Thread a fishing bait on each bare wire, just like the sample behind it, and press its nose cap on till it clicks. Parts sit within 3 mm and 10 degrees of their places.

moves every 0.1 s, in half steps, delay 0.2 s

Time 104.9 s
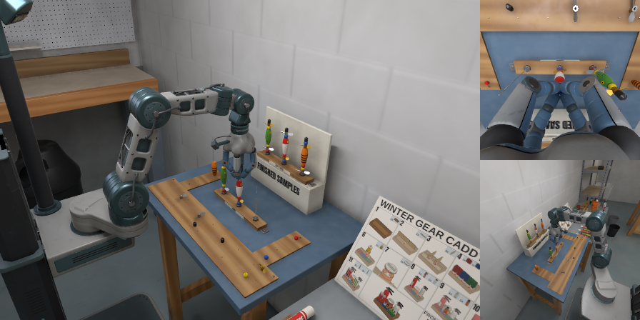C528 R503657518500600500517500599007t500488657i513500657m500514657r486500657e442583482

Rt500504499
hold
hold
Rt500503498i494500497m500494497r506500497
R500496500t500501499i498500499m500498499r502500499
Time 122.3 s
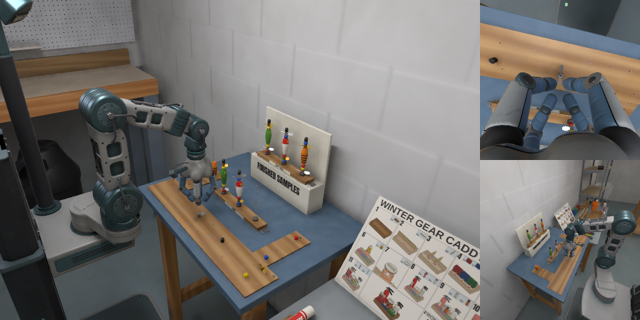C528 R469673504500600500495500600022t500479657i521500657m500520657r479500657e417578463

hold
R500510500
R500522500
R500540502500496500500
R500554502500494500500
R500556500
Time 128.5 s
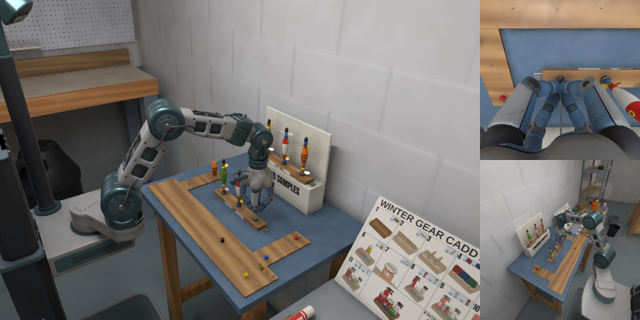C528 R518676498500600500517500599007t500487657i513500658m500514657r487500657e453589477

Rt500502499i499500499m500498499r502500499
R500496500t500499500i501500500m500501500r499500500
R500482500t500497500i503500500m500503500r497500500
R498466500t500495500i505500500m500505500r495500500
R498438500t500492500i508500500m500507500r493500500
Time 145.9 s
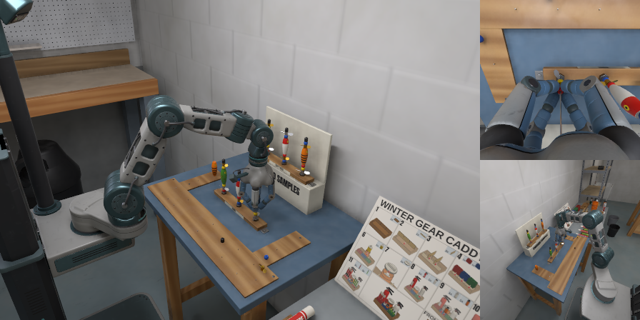C528 R518671498500600500517500599014t500484658i516500658m500517657r484500658e451587478

R495398508m500501500
R486410531
R472430558t500499500i501500500m500501500r499500500e487494519
R460454579m500501500
R453474591i502500500m500502500r498500500
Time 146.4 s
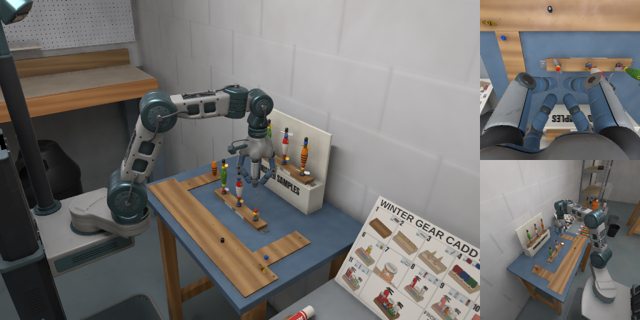C528 R515644504500600500517500599024t500478658i521500658m500521657r479500658e447584480

R449490601
R447500602t500499500i502500500r498500500
R449508599m500501500
R451514599500500500500t500498500m500501500r498500500
R451520599i501500500m500501500
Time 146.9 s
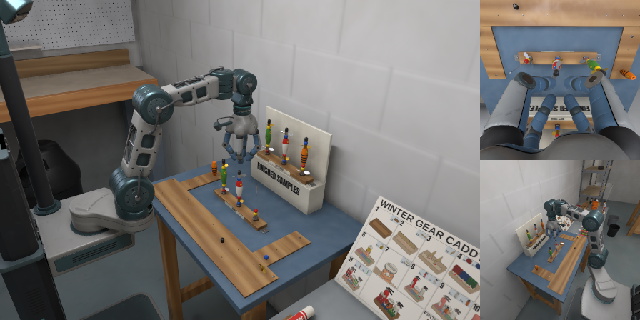C528 R503641527500600500517500599027t500477658i523500658m500523657r477500658e442582490

R451524599t500498500i502500500m500502500
R451530597e503508540
R451536595m500502500r499500500
R453542591
R455550589t500499500i501500500r498500500
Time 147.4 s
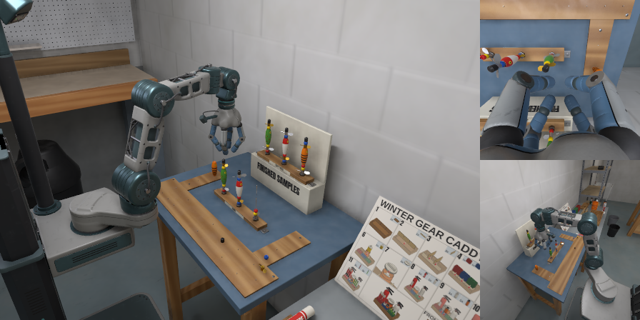C528 R488649556500600500517500599032t500475658i525500658m500525657r475500658e441583502

R460560579m500501500
R465564568
R477558544
R488546521
R498528506
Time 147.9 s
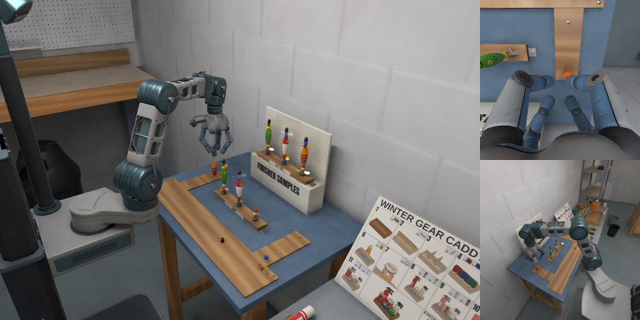C528 R478663575500600499517501599034t500474658i526500658m500526658r473500658e441586515

R500512500
hold
hold
hold
hold
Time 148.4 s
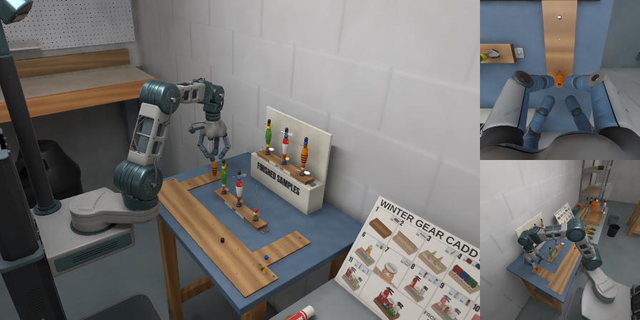C528 R477668577500600500517500599034t500474658i526500658m500527658r473500658e442587516

R500508500
R502518500
R502534500
R502546500
R500548500
R500542498
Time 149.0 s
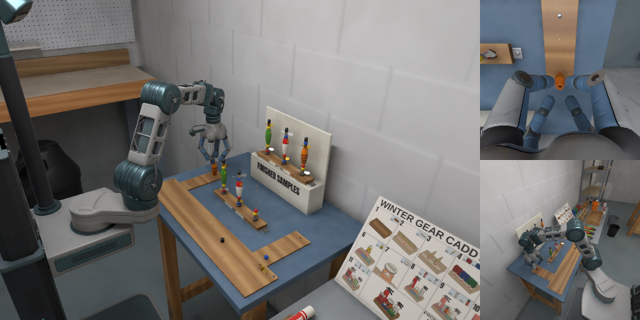C528 R478675577500600500517500599034t500474658i526500658m500527658r473500658e443588517

R500530498
R500520498t500506500i494500500m500495500r506500500
R500510500
Rt500506500i494500500m500495500r506500500
R500500500t500507500i494500500m500495500r506500500
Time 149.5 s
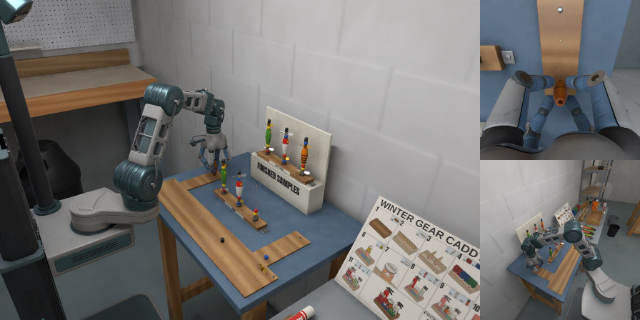C528 R478683576500600500517500599027t500478658i523500658m500524658r477500658e444590519

Rt500506500i494500500m500495500r506500500
Rt500507500i494500500m500495500r506500500
Rt500504498i495500498m500496498r505500498
Rt500506495i491500494m500491495r509500494
Rt500509494i486500492m500486493r514500492
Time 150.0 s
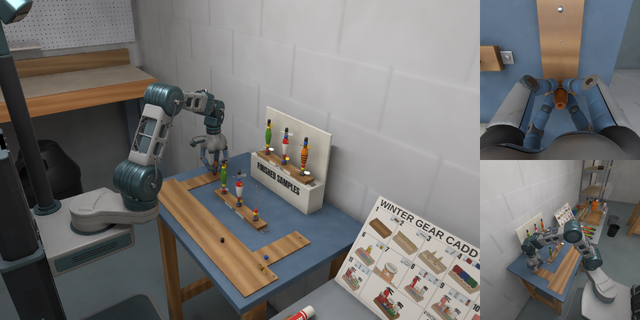C528 R478682576500600500517500599018t500483659i519500659m500520659r481500659e444590519

Rm500487493
Rt500508496r513500494
Ri487500494
R500494500
R500484500
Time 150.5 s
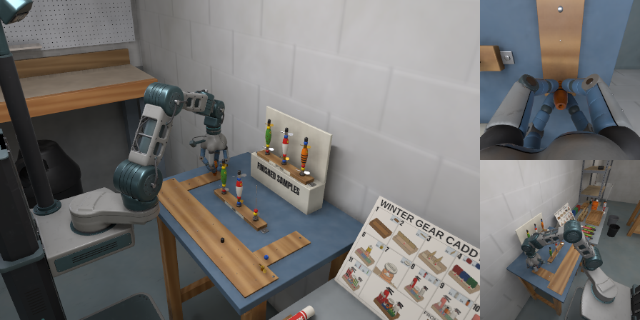C528 R478683576500600500517500599017t500484657i518500658m500519657r482500658e444590519

R502462498
R505440490
R512420475
R519410459
R528410446
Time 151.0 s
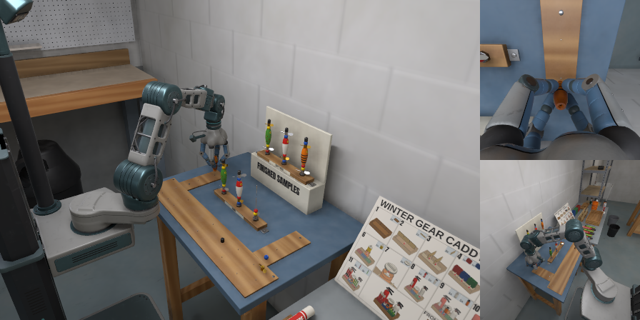C528 R478673575500600500517500599017t500484657i518500658m500519657r482500658e442586514

R535418434
R538426425
R540434419e501496452
R542442415e505498454
R547450411
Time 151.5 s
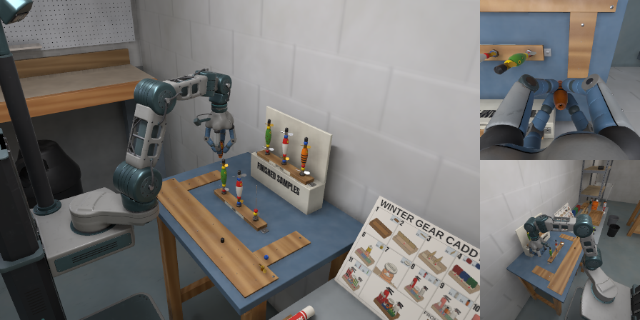C528 R487650558500600501517499599017t500484657i518500658m500519657r482500658e440583501

R547456409
R547462407
R549468403
R549476403
R549482401
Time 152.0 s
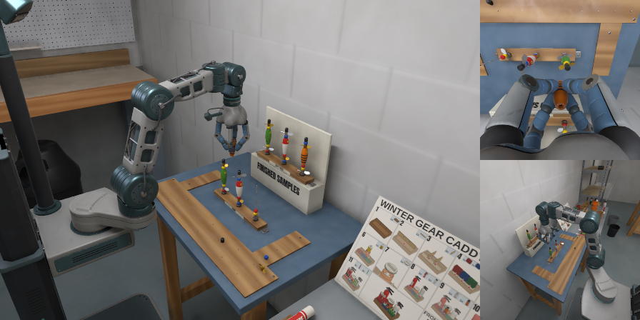C528 R501637531500600500517500599017t500484657i518500658m500519657r482500658e442582490

R551488401
R551498401
R547506407
R537512426
R526514450
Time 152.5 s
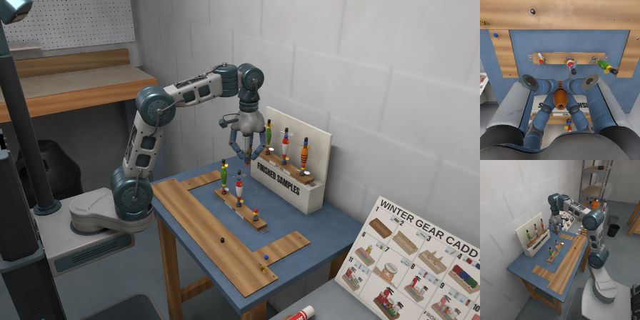C528 R513635507500600500517500599017t500484657i518500658m500519657r482500658e447583482

R514508475
R507504488
hold
R500500500
hold
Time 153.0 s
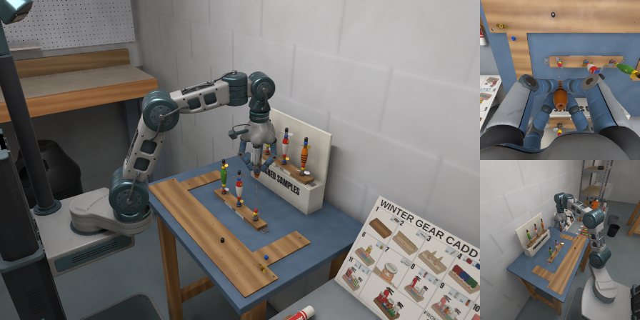C528 R518637498500600500517500599017t500484657i518500658m500519657r482500658e449584480

hold
R500514500
R500530500
R500532500e499504490
R500524500
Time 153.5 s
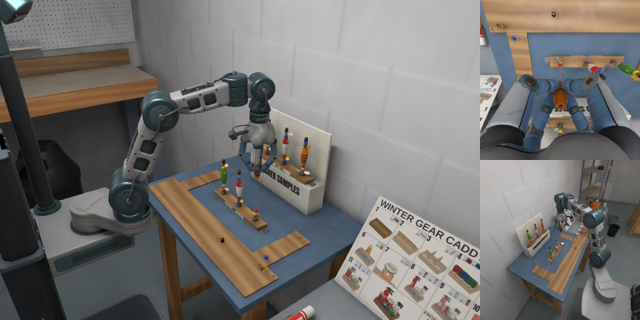C528 R518639498500600500517500599017t500484657i518500658m500519657r482500658e449584479

R500520500
R500522502
R500534500
R500550498t500507497i487501493r513501493
R500572500
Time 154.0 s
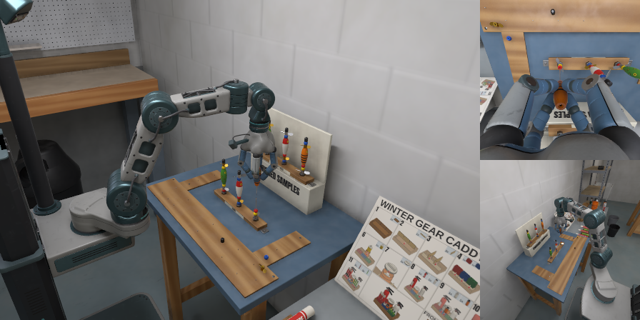C528 R518646498500600500517500599017t500484657i518500658m500519657r482500658e449585478

R500584502
R500576500
R500558500
R500534500i486501493m501489495r512501494
R500514500
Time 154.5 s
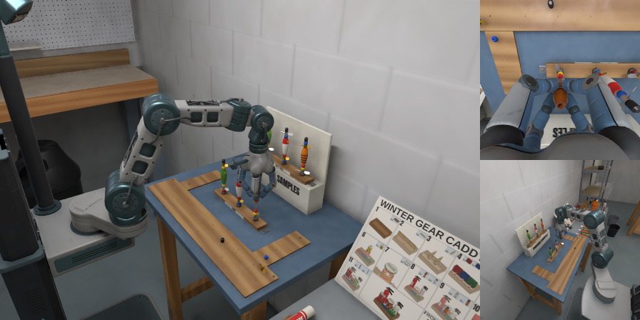C528 R518667498500600500517500599017t500483658i518500657m500519657r482500657e450586478

hold
hold
hold
Rt500504498i493500496m500494497r506500497
R500494500t500501500i499500500m500499500r499500500
R500482500t500498500i502500500m500502500r498500500
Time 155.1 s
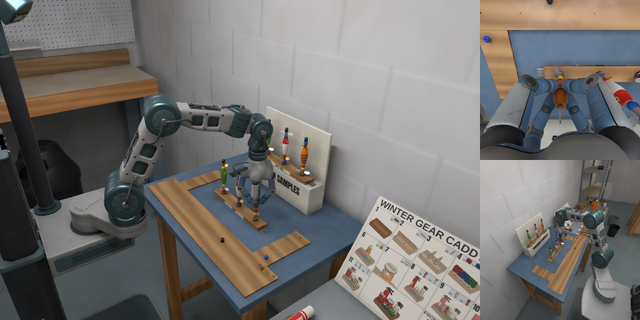C528 R518669498500600500517500599017t500483658i518500657m500519657r482500657e450587478

R500466500t500496500i504500500m500504500r496500500
R500440500t500490499i509500499m500509499r492500499
R500418498t500497500i502500500m500502500r499500500
R501418486t500496500i503500500m500502500r497500500
R500434468t500503500i497500500m500497501r502500500
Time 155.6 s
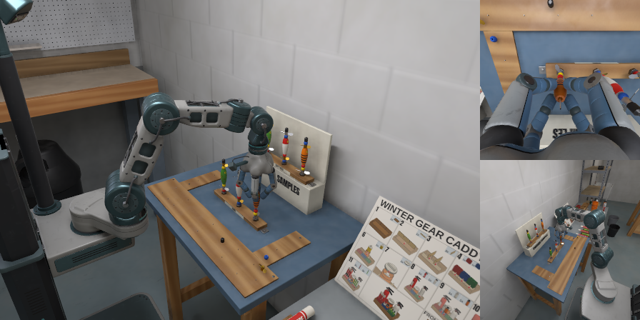C528 R518656497501600500517500599032t500475657i525500657m500526657r476500657e448585478

R503466436t500503499i497500499m500498499r503500499
R504498410t500506498i492500497m500494497r508500497e499504456
R506526396t500501500i498500500m500498500r501500500
R506544396t500503499i496500499m500495499r504500499
R505554404t500499501i502500501m500502501r498500501
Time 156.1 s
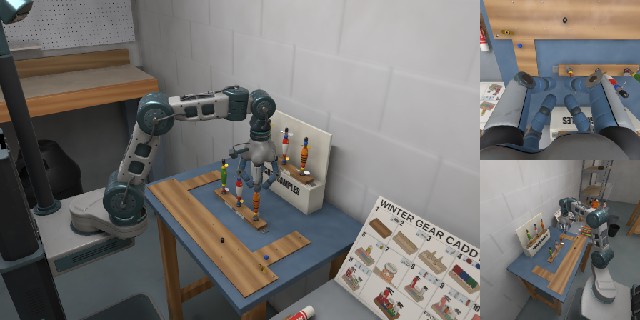C528 R519650479500600500517500599022t500480656i519500656m500521656r481500656e447585469

R505558406t500503499i496500499m500497499r504500499
R505560404t500499500i500500501m500501500r499500500
R505560408t500503499i495500499m500495499r504500499
R504556418t500498501i503500501m500501501r497500501
R503546428m500501502r498500502
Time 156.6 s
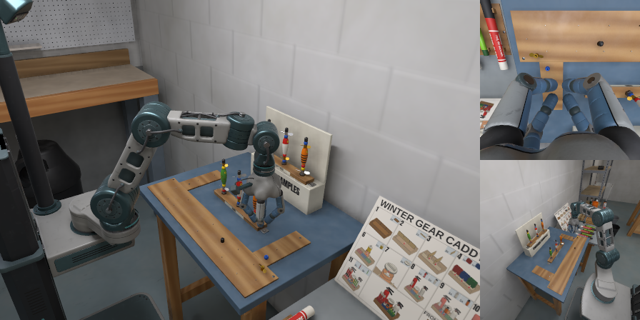C528 R520665453500600500517500599020t500481656i517500656m500520656r482500656e450588458

R501528452r497500502
R502514474
R501504490
hold
R500500500
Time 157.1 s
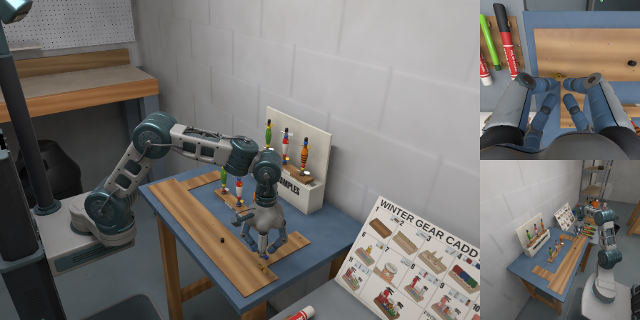C528 R521673442500600500517500599022t500480657i520500657m500521658r479500658e452591453

hold
hold
hold
R500508502
R500520500
R500540500
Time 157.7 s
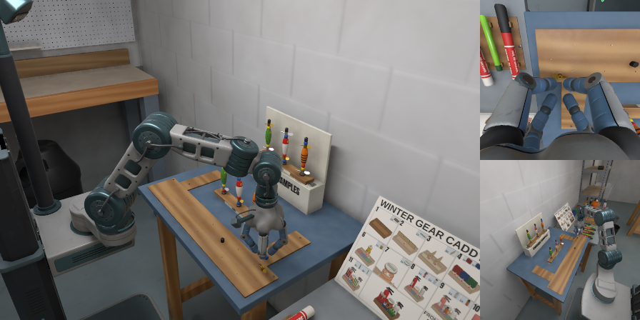C528 R521674442500600500517500599022t500480657i521500657m500521658r479500658e452591453

R500556500
R500558502
R500548502
R500532500
R498520500t500504500i496500500m500494500r505500500
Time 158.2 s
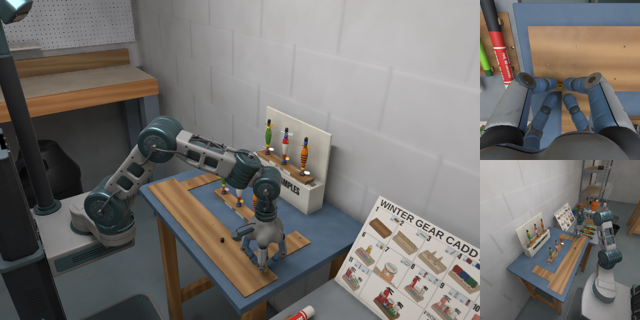C528 R521687442500600500517500599022t500480657i521500657m500521658r479500658e455594453

R498510500
R500504500t500505500i496500500m500494500r505500500
Rt500505500i495500500m500494500r505500500
Rt500505500m500495500r505500500
Rt500505500i500500501m500494500r501500500
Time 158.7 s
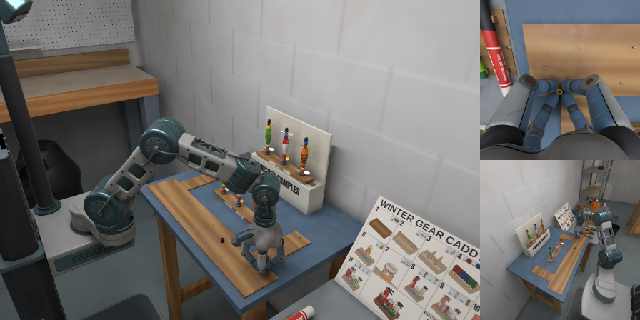C528 R521688442501600500517500599009t500485658i516500658m500514658r485500658e456594452

Rt500501499i499500499m500498499r502500499
Rt500504498i494500497m500494497r507500497
Rt500505497i490500495m500491495r510500495
R498506498i492500496
Rt500505497i494500497
R498504500r508500496
R498498500
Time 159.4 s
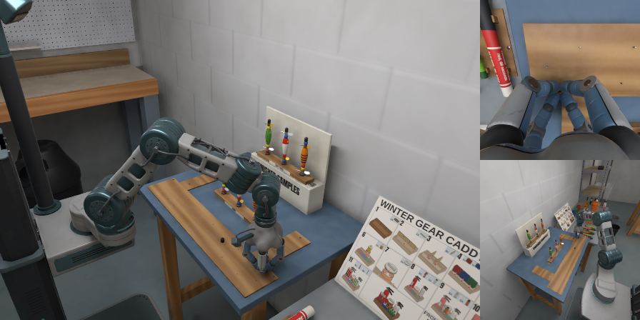C528 R521688442501600500517500599006t500487657i513500657m500512658r487500658e456594452

R498488500
R500464504
R499440512
R498422532e477482514
R498414552
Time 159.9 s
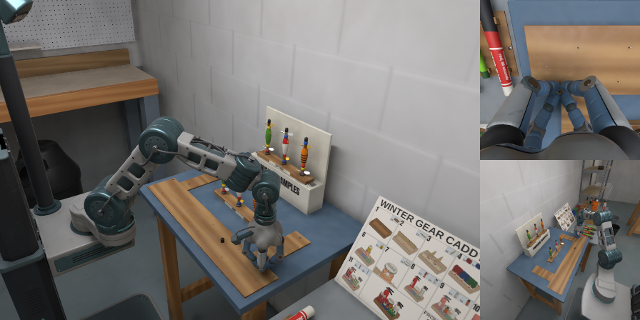C528 R521683443500600500517500599006t500487657i513500657m500512658r487500658e453592454

R497418570
R496426584
R495434592
R495438594
R495442596
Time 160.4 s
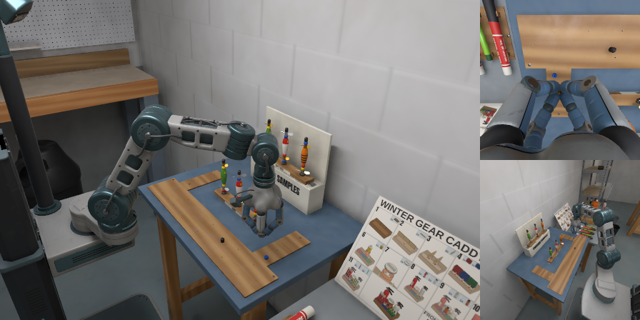C528 R520660462501600500517500599006t500487657i513500657m500512658r487500658e448586462

R497444598
R495448598
R495452596
R496460582
R497472564
